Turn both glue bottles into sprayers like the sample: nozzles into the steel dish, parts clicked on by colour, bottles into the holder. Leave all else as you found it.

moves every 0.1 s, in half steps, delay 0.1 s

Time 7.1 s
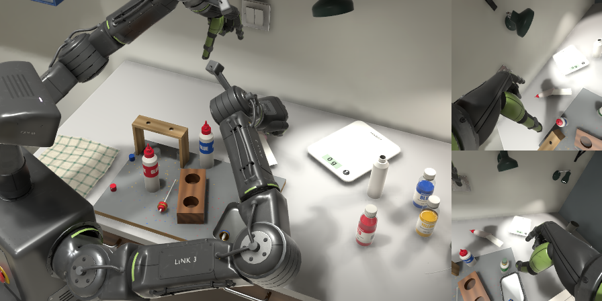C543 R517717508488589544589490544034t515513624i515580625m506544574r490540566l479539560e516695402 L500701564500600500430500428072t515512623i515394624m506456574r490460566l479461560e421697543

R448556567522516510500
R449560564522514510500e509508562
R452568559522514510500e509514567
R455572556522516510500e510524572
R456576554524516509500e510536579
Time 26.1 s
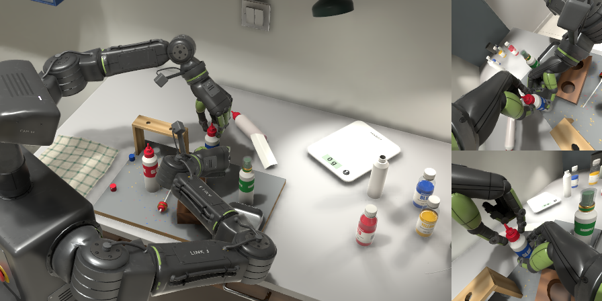C543 R494773552494552585600500506019t516523624i516569625m506545563r490543556l478542551e513754447 L493759553500600500425500566012t515473625i515435626m507457574r490460566l479461559e402723564

R497498499 L497498499500522500500t499499499i500503499
L497498499501504502500t500492497i501509497m500500499r500500499l500500499
L497498499502484499500t501486495i502514495m500500497r500500497l500500497
L498498501502466499500t501482495i503516495l501500497
L498498501500440500500m500500497r500500497
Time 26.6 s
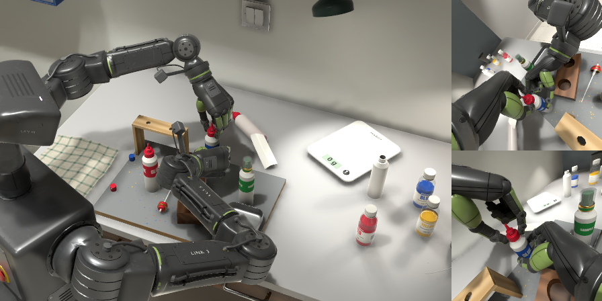C543 R494773552494552585600500507019t516523624i516569625m506545563r490543556l478542551e513754447 L493759553501600500429500570010t515471624i515437625m507457572r490460564l479461557e406724563

L500496500500420500500i502516494m500500497r500500497l501499498e445478526
L500496500500414500500t503484495m500500497l500500498
L499496498500414500500m500500497r500500497l500500498
L499498498499414498500t503483495m500500497r500500497l500500498
L499498498499414498500
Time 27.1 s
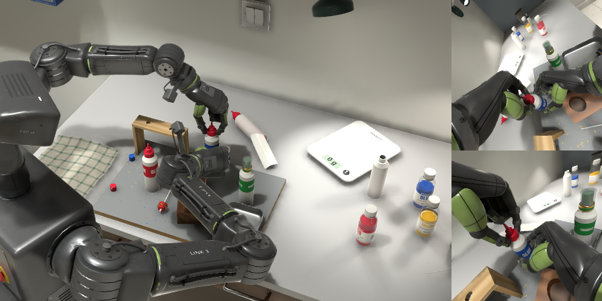C543 R494773552494552585600500507019t516523624i516569625m506545563r490543556l478542551e513754447 L493759554500600501400500504009t515471624i515437625m507456568r490460560l479461554e395718567

L499498498500412500500i503515495m500500497r500499498l500499498e523480486
L499498498500406500500
L499496498500400500500
L499496498500396500500t503483495m500499498r499499499l500499499e568476455
L499498498500396500500
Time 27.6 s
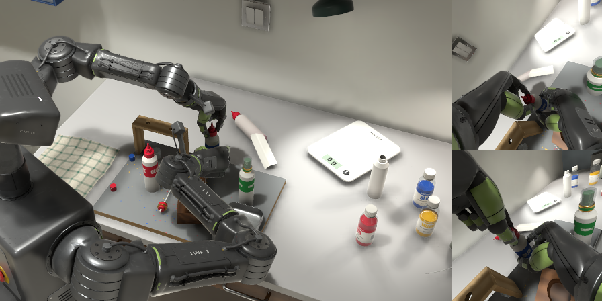C543 R494773552494552585600500507019t515523624i516569625m506545563r490543556l478542551e513754447 L493759554500600500433500426009t515471624i516437625m507456564r490459557l479460552e402711563

L499498498500396500500e577484438
L497498499500398500500r500499499l500499499
L497496499500404500500
L497498497498416501500
L495498497499440503500
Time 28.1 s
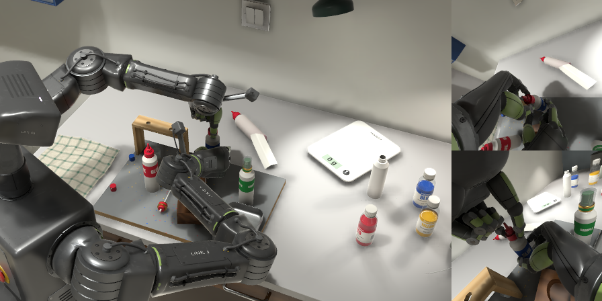C543 R494773552494552585600500507019t516523624i516569625m506545563r490543556l478542551e513754447 L493759554501600500520500402010t515471624i516437625m507455563r490458556l478458551e421709548

L495498497501464502500
L497498499500484500500
L497498499t504483495r500499500
hold
L496498499500500500500
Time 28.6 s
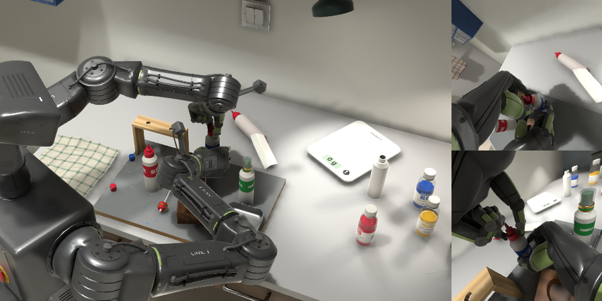C543 R494773552494552585600500507019t516523624i516569625m506545563r490543556l478542551e513754447 L493759553500600500542500409010t516471624i516437625m507455563r490458556l478458550e428711542

hold
Lt502489497i501509497
Lt500498500i500502500
L496498499500504500500t500502500i500498500
L496498499500512500500t500504500i500497500
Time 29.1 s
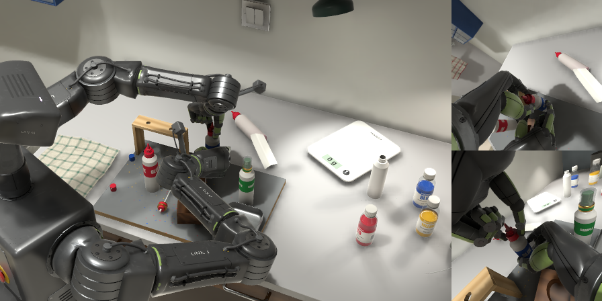C543 R494773552494552585600500507019t516523624i516569625m506545563r490543556l478542551e513754447 L492759553500600500542500409011t516472624i516436625m507455563r490457556l478458550e428711542

L498498501500528500500t500505500i500495500m500500502r500501501l500501501e482482516
L500496500500554500500t499504500i499494500m500501506r500500503l501503503e464472532
L500496500500578500500i499496500r500501504l500501504
L498498501500594500500t499501500m499500506r500503504l501502504
L498500501500600500500m499500506r500502506l501501505
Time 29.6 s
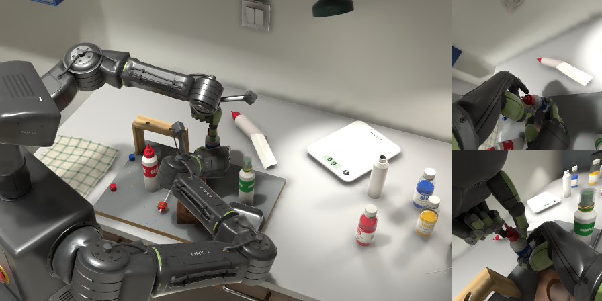C543 R494773552494552585600500507019t516523624i516569625m506545563r490543556l478542551e513754447 L493759553500600501495501400019t516477624i515430625m507456568r490458560l478460554e420707549

L497498499497604499500
L497498499498604501500l500499503e425516555
L497498499500604500500r500500502l500500502
L499496498499602498500m500500501
L499498498499596498500
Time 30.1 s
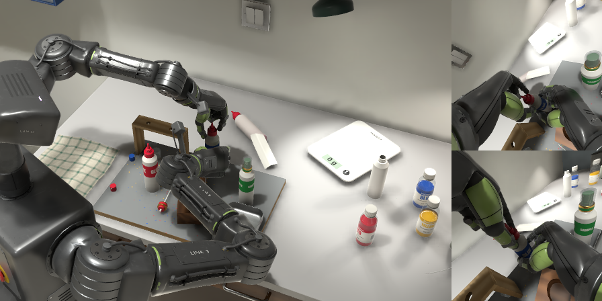C543 R494773552494552585600500507019t516523624i516569625m506545563r490543556l478542551e513754447 L493759553500600501419500441020t515478624i515429625m506457573r490460565l479461559e400710564

L500498500500590500500e480532515
L500498500498584501500
L499498498498584501500
L499500498500586500500t500495500i500504500
L497500499502590499500
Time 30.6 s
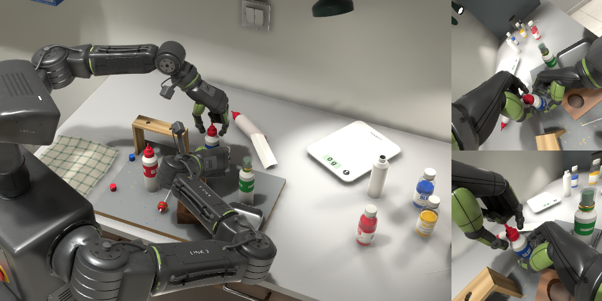C543 R494773552494552585600500507019t516523624i516569625m506545563r490543556l478542551e513754447 L493759553500600500404500530020t515478624i515429625m506457574r490460566l479461559e396720567

L497498497500582500500t500495500i500505500
L499498496499562498500t500496500i500505500
L499498496499538498500t500496500i500505500
L497498499502516499500t500501500i500503500
L497498499502498499500t500495498i501506498
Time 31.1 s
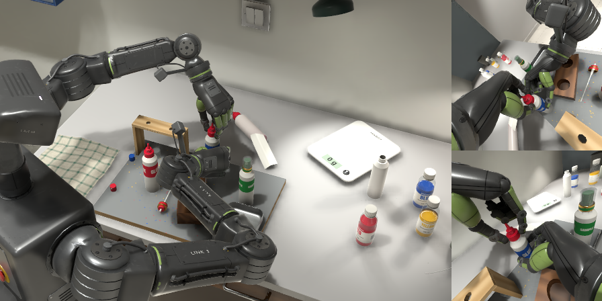C543 R494773552494552585600500506019t516523624i516569625m506545563r490543556l478542551e513754447 L493759553501600499435501576011t516472625i515435626m506457574r490460566l479461559e407725562

L498498501500480500500t500488496i501512496m500500497r500500497l501499498e482494510
L498500501501458502500t500482495i502516495
L498498501503432501500t501483495m500500497r500500497l501500497
L500496500502416499500m500500497r500500497l500500497
L499496498499414498500m500500497r500500497e461466517
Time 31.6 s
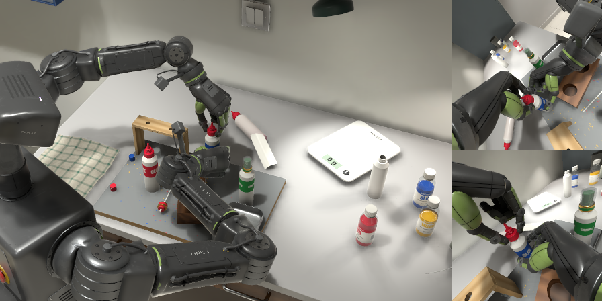C543 R494773552494552585600500507019t516523624i516569625m506545563r490543556l478542551e513754447 L493759553500600501411499546009t514471624i516437625m506456571r490460563l479461557e400723565

L499498498499414498500t503483495m500500497r500500497l500500498
Rt501519495i502481494 L499498498499414498500m500500497r500500497l500499498
L499500498498416501500e510478491
L499496498498410501500i502515495m500500497r500499498l500499498
L499498498500402500500
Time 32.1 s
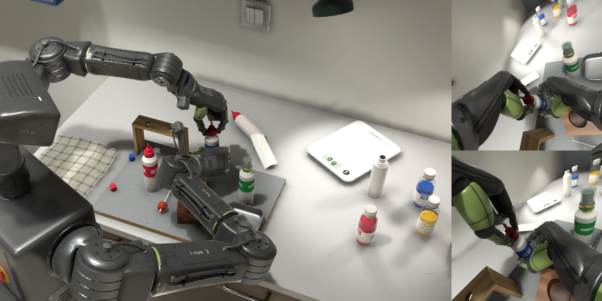C543 R494773552494552585600500507019t515523624i515569625m506545563r490543556l478542551e513754447 L493759553500600500405500468009t514471624i515437625m506456567r490460558l479460553e395714567

L499494498502398499500m500500497r500499499l500499498
L499498498500398500500
L499498498500398500500m500499498r499499499l500499499
L497496499500396500500e575486438
L497494497500400500500
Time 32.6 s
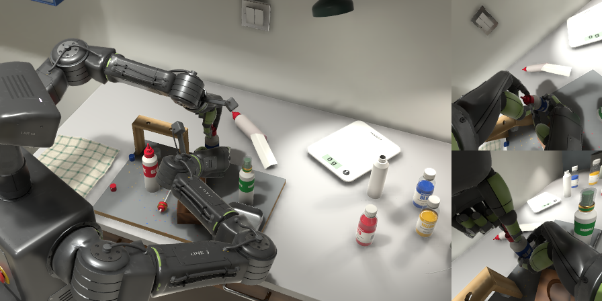C543 R494773552494552585600500507019t514523624i515569625m506545563r490543556l478542551e513754447 L493759553501600500472500404010t515471624i515437625m506456563r490459557l478458551e411709557

L497490497500406500500t503486496i502512496r500498499
L497494497500424500500t503488497i502511497
L497492499500448500500t502486496i502512496
L496494499500470500500t502484495i502514495
Lt502483495i502515495
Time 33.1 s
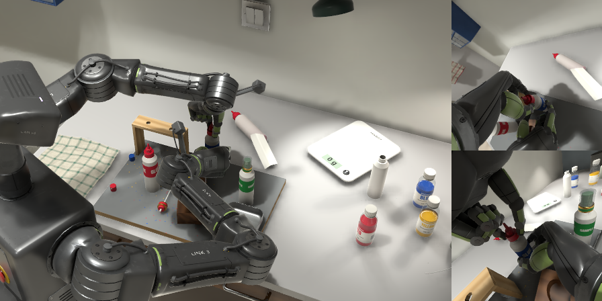C543 R494773552494552585600500507019t515522624i515568625m506545563r490543556l478542551e513754447 L493758553501600500540500408010t516471624i516436625m506455562r490457556l478458551e427710543

hold
hold
L502500499
L504504501t501487497i501511497
Lt501496499i501504499
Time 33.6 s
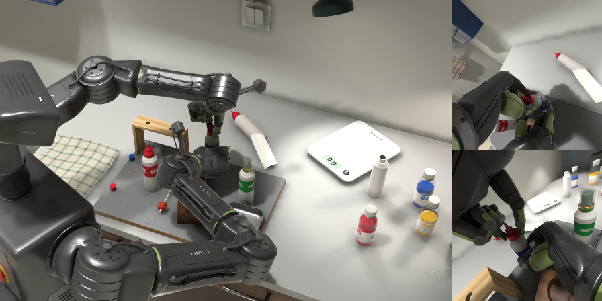C543 R494773552494552585600500507019t515522624i515568625m506545563r490543556l478542551e513754447 L493758553500600501542500409010t515471624i515437625m506455562r490457556l478458551e428711541

Lt500501500i500499500
L497498499t501503500i500497500
Lt501505500i500496500
Lt501505500i500495500m500501505r500502504l501502502
Lt500503500m500501506r500501503l501503503
Lm500499507r500502507l501502506
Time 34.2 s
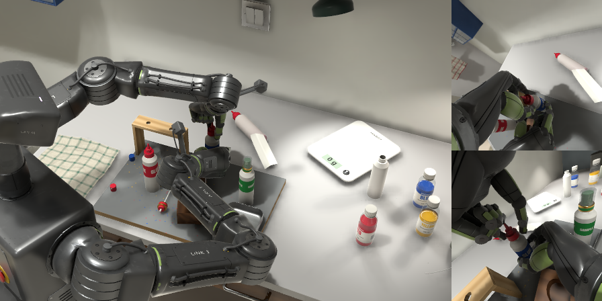C543 R494773552494552585600500507019t515522624i515568625m506545563r490543556l478542551e513754447 L493758553501600501542500409016t516475624i515432625m506455563r490457556l478458551e428711541

Lm500500506r500500504
Rt500520495 L496498499500508500500m500500502r500500504l500500503
L496498499500520500500m500500502r500500502l500500502
L494496502500540500500m500500502r500500502l500500502e471476528
L494496502500562500500
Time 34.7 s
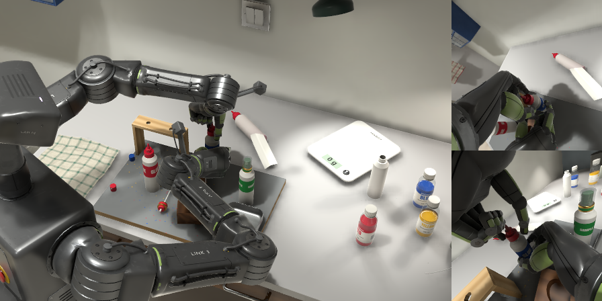C543 R494773552494552585600500507019t515523624i515569625m506545563r490543556l478542551e513754447 L493759553500600501538500408020t516477624i515429625m506456571r490459563l479461557e427711543

L494498502500582500500m500500502r500501501e440480557
L496500499498594501500r500501501
L497498499498596501500m500500502
L498498501500598500500
L498498501500598500500
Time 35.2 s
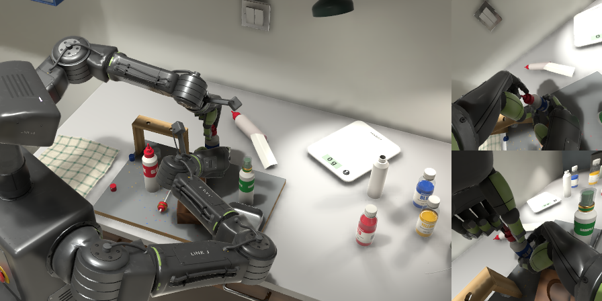C543 R494773552494552585600500507019t514523624i515569625m506545563r490543556l478542551e513754447 L493758553500600500461500408020t516477624i515429625m506456574r490460566l479461559e410707557

L497498499500596500500t500496500i500504500
L499498498499592498500e450528533
L499498498499584498500t500496500i500504500
L500496500500564500500t500496500i500505500
L500498500500542500500t499496500
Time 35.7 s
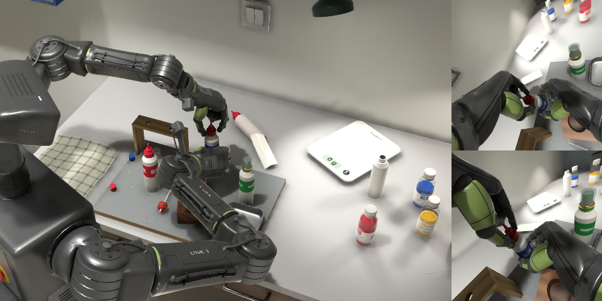C543 R494773552494552585600500507019t514523624i515569625m506545563r490543556l478542551e513754447 L493758553501600501404501472014t516474624i515433625m506456575r490460566l479461559e395714567

L499498498500520500500t499501500i500505500
L499498498500504500500t499498499i500503499m500500499
L499498498500488500500t500491498i501508498m500500498r500500499l500500499
L499498498500472500500t501483496i502513496m500500497r500500497l501500497
L499498498500450500500t501489498i501507498m500500497e513476489
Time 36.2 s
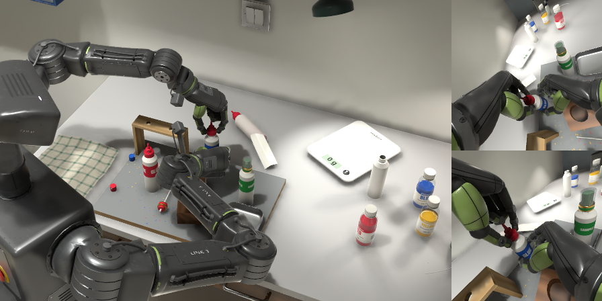C543 R494773552494552585600500506019t514523624i515569625m506545563r490543556l478542551e513754447 L493758553501600501401501487011t515473624i515437625m506456574r490460565l478461559e394716567

L499498498500428500500t501493498i501506498m500500497r500500497l501499497
L497498499500414500500t501492498i501507498m500500497r500500497l501499498
L499498498500408500500t501490497i501509497m500500497l500500498
L499498498500406500500t501489497i502511497m500500497r500500497l500500498e564478457
L497498499500404500500t501487496i502512496m500500497l500500498
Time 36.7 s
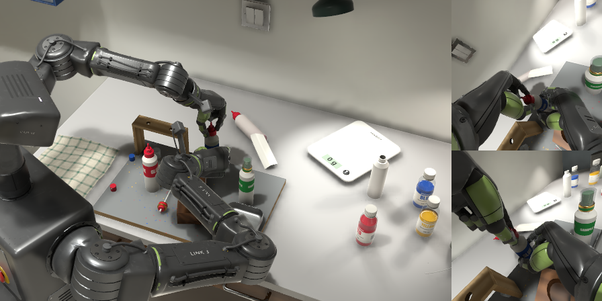C543 R494773552494552585600500507019t514523624i515569625m506545563r490543556l478542551e513754447 L493758553500600500430500428010t516471624i515436625m507456569r490460561l479460555e403709562

L497496499500404500500t501486496i502514496m500500497r500499497l500499498
Rt503520495 L497498499501406502500t501484495i502516495m500500497l500499498e569502440
L497496497501412502500m500500497
L497492497500420500500r499499499l500499499
L497494497500440500500m500499498
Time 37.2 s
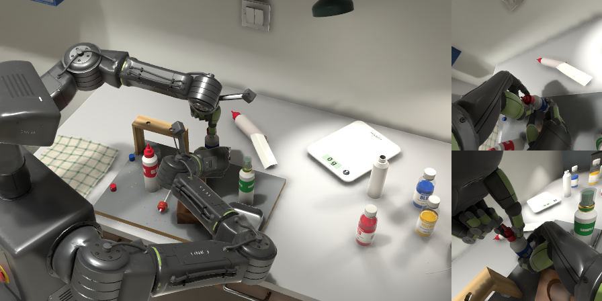C543 R494773552494552585600500507019t514523624i515569625m506545563r490543556l478542551e513754447 L493758554501600500511500401009t516471624i515437625m507456564r490459557l478459552e421708548

L496496499501462502500t501487497i502513496r500499499
L496496499500482500500t500493499i501508498r500499499
Lt501494499i501506498
L498498501500500500500m500500501
hold
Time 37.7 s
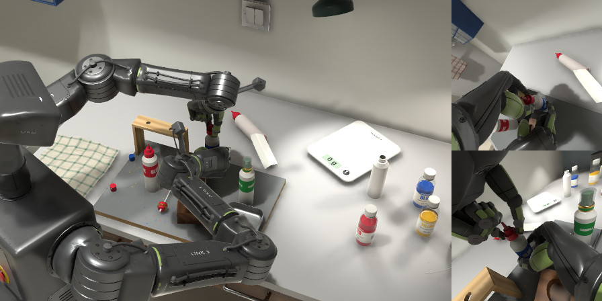C543 R494773552494552585600500507019t515523624i515569625m506545563r490543556l478542551e513754447 L492757553501600500543500409011t516472624i515437625m507455563r490458556l478458551e427710542

Lt500493498
hold
hold
L496496499
hold
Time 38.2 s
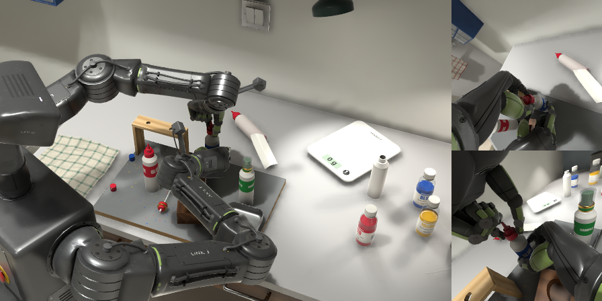C543 R494773552494552585600500507019t515523624i515569625m506545563r490543556l478542551e513754447 L492757553500600500542500409011t516471624i515436625m507455563r490458556l478458551e428710541

hold
hold
Rt501510498i502491498
Rt501500500i500499500
R497500499t500498500i500501500 Lt500494499i501506499m500500501r500500501l500500501
Rt500499500
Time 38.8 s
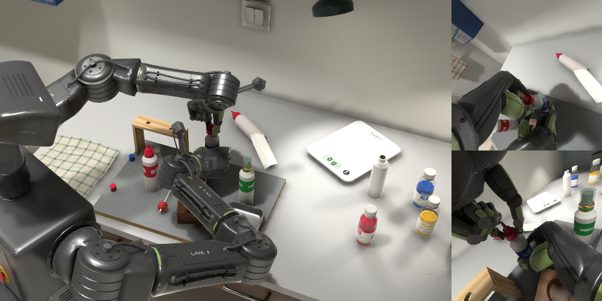C543 R494773552494552585600500507021t515521624i515570625m506545563r490543556l478542551e513754447 L492757553500600500542500409011t516471624i515436625m507455563r490458556l478458551e427710542

Rt500499500i500501500
R496498501t500497500i500503500 Lt500495499
Rt500492500i500509500m500499505r500500503l500498503
Rt500494500m500498507r500499504l500499503
R497498499m500498508r500498507l501498506
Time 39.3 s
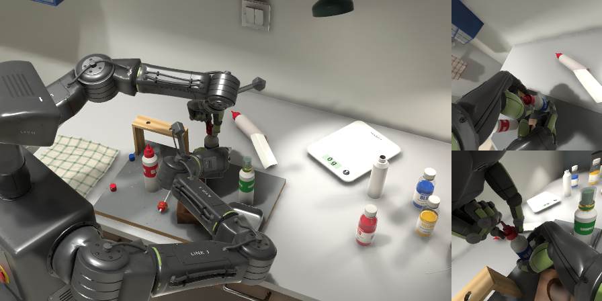C543 R494773552494552585600500507030t515515624i515576625m506544566r490542557l478541552e513754447 L492757553500600500542500409011t516471624i515436625m507455564r490458557l478458552e427710542

Rm500500506r500499504l501499503
Rm500501504r500500504l501498503
Rr500500502l501499503
R497498499r500500502
R496498499m500500501r500500502l500500502
R496494495
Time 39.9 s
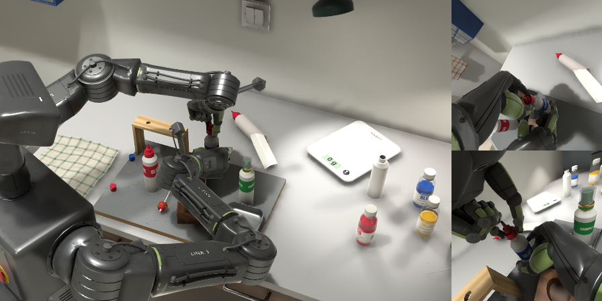C543 R493774552494552585600500507033t515513624i515580625m506544574r490541564l479539558e513754447 L492757553500600500542500409011t516471624i515436625m507455564r490458557l478458552e427710542

R497488484t500501500r500499501
R499480471
R500470460499500498500
R502456453497496499500e521470466
R504442453493492498500e527454460
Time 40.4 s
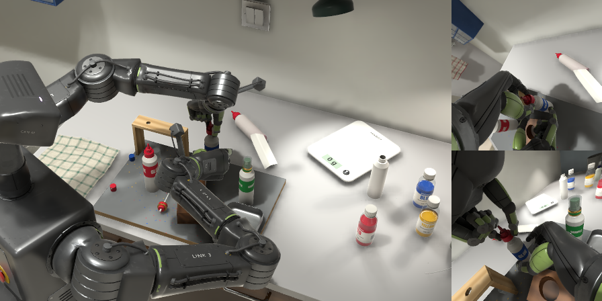C543 R494770546495552585600500507033t515514624i515580625m506544574r490540566l479539559e515753443 L492757553500600500542500409011t516471624i515436625m507455564r490458557l478458552e427710542

R508426453490486495500e526442456
R513410454485480492500e524432450
R517404455482478491500e524422442
R520404452481478491500 Le499496498
R526406450481476491500 L496494501
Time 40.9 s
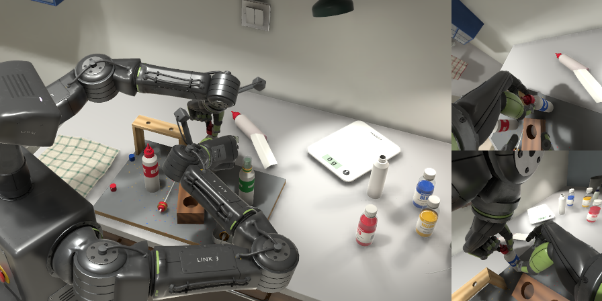C543 R497750532486562578598496521033t515514624i515580625m506544574r490540566l479539559e522736430 L492757553500600500542500409011t516471624i515436625m507455564r490458557l478458552e427710542

R531408446482476491500 L496488501
R538418442481476491500 L497486497
R546426439481476491500 L497482490
R555436436482476491500 L497480476500502500500
R562450432482476491500 L496484453500508500500
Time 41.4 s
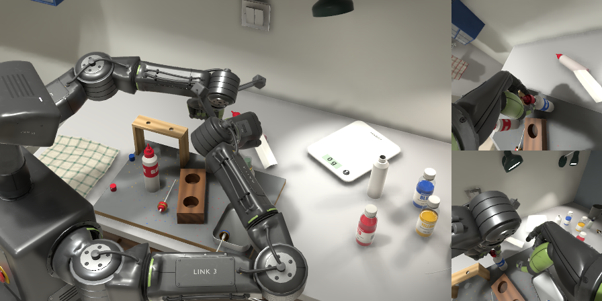C543 R507727516477576561590493542033t515514624i515580625m506544574r490540566l479539559e523721411 L492754552500600500542500409011t516471624i515436625m507455564r490458557l478458552e427708541

R569462432481476491500 L499484429500520500500
R572472431481476491500 L503480411501532502500
R574480430481476491500 L507476403501540502500e510476472
R576486430480476490500 L512474400501546502500e512472465
R572484431482476489500 L519480400499550503500e517482461
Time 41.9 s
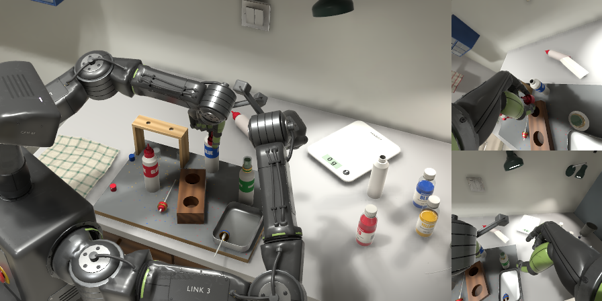C543 R527718497472587541578495562033t515514624i515580625m506544574r490540566l479539559e521719397 L494749533499600501521501402011t516471624i515436625m507455564r490458557l478458552e429704537

R565480433482478491500 L526492404499550503500e520492458
R553480443485482492500 L533512412499548503500e522504457
R536484461489486493500 L537534423498548501500e523516466
R518488477494492495500 L536558440500550500500t501494498m500501501r500500501
L533576458500550500500t501492498i501508498r500499500
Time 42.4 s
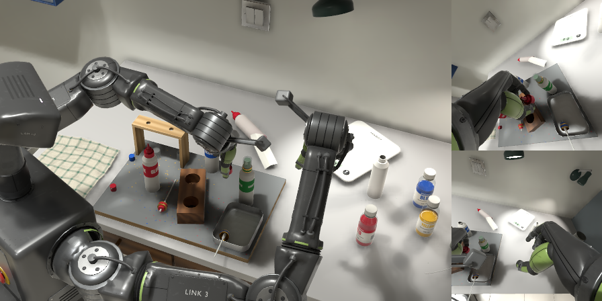C543 R544714481473593524565500576033t515514624i515580625m506544574r490540566l479539559e520717396 L503751507497600501474500403011t516471624i515436625m507455564r490458557l478458552e435703526

L529588474499548503500t501491498i501509498m500500499e513570508
L525594488499548503500t501490497i501511497r500499499l501500499e507594523
L520592496500542500500t501488497i502512496r500500499e502594525
Re499498498 L513582500499534498500t501487497i502513496e496582520
L507566502499522498500m500500499e495572512
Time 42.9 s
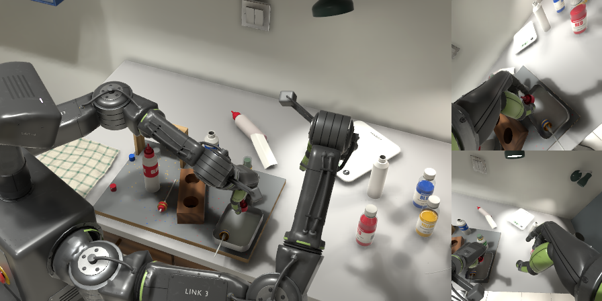C543 R545714480473594522564500577033t515514624i515580625m506544574r490540566l479539559e520716396 L512775501496600503435500424010t516471624i515436625m507455564r490457557l478458551e437722529

L501548504500510500500t501489497i502511497e497556503
L500532500t500494498i501506498r500500499
L498520501t500495499i501505499m500500501r499500500
L498510501l500500501
Lm500500502r500500501
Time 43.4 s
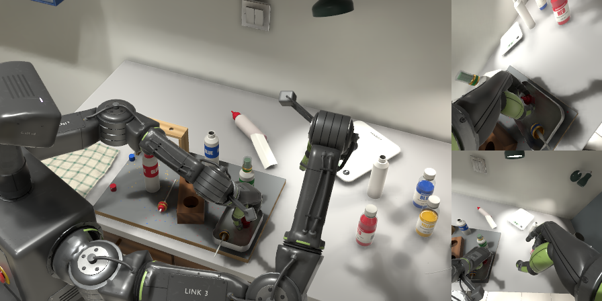C543 R545714480473594523564500577033t515514624i515580625m506544574r490540566l479539559e520716396 L513788501496600503427499432011t516471624i515436625m507455563r490457556l479458551e436734531

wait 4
Lr500501501
hold
hold
Lt500497499i500503499
L496500501t500500499i500501500r500499499
Lt500502500i500498500
Lt500504500i500495500
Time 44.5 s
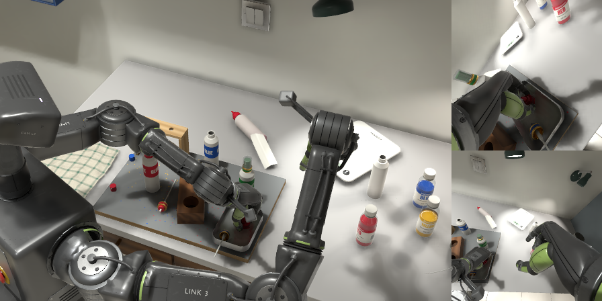C543 R545714480473594522564500577033t515514624i515580625m506544574r490540566l479539559e520716396 L513788501496600503427500432011t516472624i515436625m507455565r490458558l478458552e436734531

Lt500505500i500493500m500500502r500500502l500500502
Li500493500m500501505r500502504l500502504
Lt499502500i499494500m499501507r500501504l500501503
Lt499500500i499495500r500502506l501502504
Li499496501m500500504
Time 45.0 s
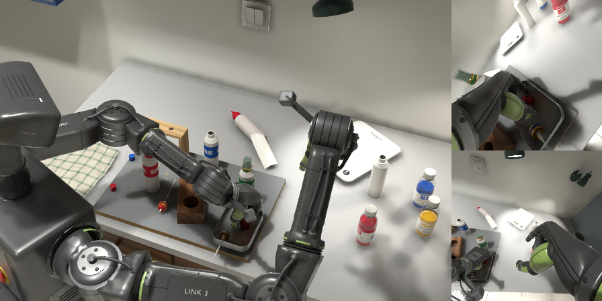C543 R545714480473594522564500577033t515514624i515580625m506544574r490540566l479539559e520716396 L513788501496600503427500432020t516478624i516430625m507456569r490459561l478460555e436734531

L497500499t500498500m500500503r500501504l501501504
Lt500493499i500505500m500500501r499500500l500500501
Lt500501500i500501500m500500501r500500501l500500501
L495498497t500502500
L494494495
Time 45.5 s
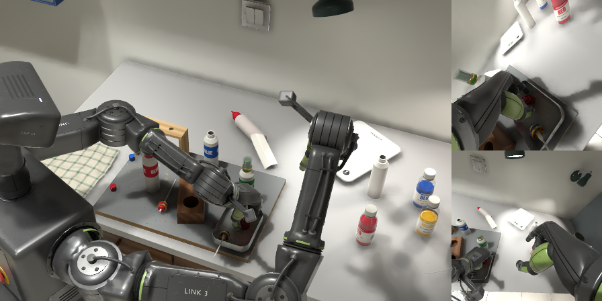C543 R545714480473594522564500577033t515514624i515580625m506544574r490540566l479539559e520716396 L513788501497600503427500431016t515474624i515429625m506457573r490460565l479461559e436734531

L495482497
L496464499
L496452499499502498500
L493446498501506497500
L489450493503514495500t500489500i501512500
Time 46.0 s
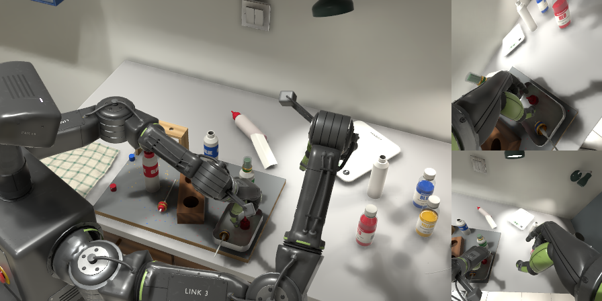C543 R545714480473594522564500577033t515514624i515580625m506544574r490540566l479539559e520716396 L512782501497600503427500432020t515477624i515428625m506457574r490460566l479461559e436731532

L481458487506522492500e490476522
L475466481507528489500t500498500i500502500e488478523
L469472476508530487500t500494499i500506498m500500499r500500498l500500499e486482523
R496498501 L466480473508532487500t500501500i500502500m500499500r499500500l500500501e483486526
L463490470507534487500t501495499i501508499m500500499r500500499l500500499
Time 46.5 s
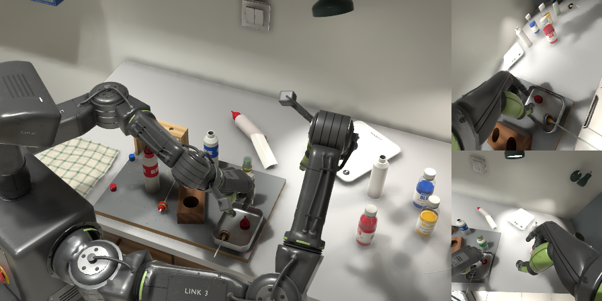C543 R545714480473594523564500577033t515514624i515580625m506544574r490540566l479539559e520716396 L508771497506599509415510449008t515470624i516437625m506457574r490460566l479461559e432725538

L463496470507532487500t501492497i502510497m500500497r500500497l501499498
L463504470509532489500t500500501i499500500m500500501r500500501l501500500
L465510469509534489500t500497500i500501500m499500500r500499500l501500500
Re499500498 L467514469507534487500t499504502i499495502m500500502r500500502l500500502e486532517
L469516470507532487500t500496499i500503499m500500499r500500499l500499500e486540517
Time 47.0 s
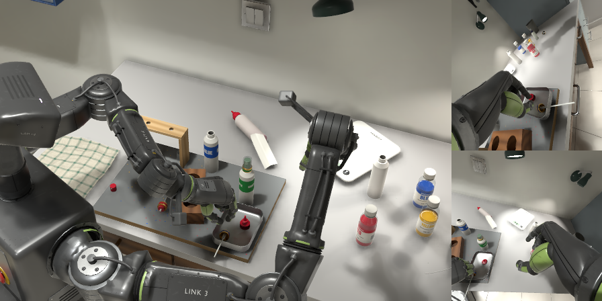C543 R545714480473594523564500577033t515514624i515580625m506544574r490540566l479539559e520717396 L500771488521597513405523480000t516465624i516444624m506456573r490460565l479461559e428725544

L473518473507530489500t499502501i499496501m500500501r500500501l500500501e489526512
L476516478505524490500
L483510485504518492500t500503501
L489508491503510497500
hold
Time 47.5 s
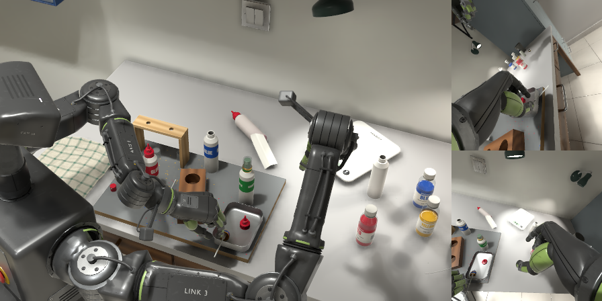C543 R545714480473594522564500577033t515514624i515580625m506544574r490540566l479539559e520716396 L494776481533593512406533505002t515466624i516441625m506456574r490460566l479461560e425732548

L497500499
hold
hold
L501500502
L503506503499502498500
L506514505
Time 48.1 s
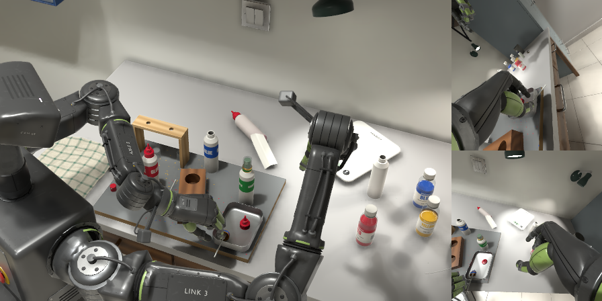C543 R545714480473594522564500577033t515514624i515580625m506544574r490540566l479539559e520716396 L494777480534593512406533507003t515466625i516441625m506456574r490460566l479461560e425732548

L510518505502500499500
L512518505502500499500
L509516503
L507512502
L504506501
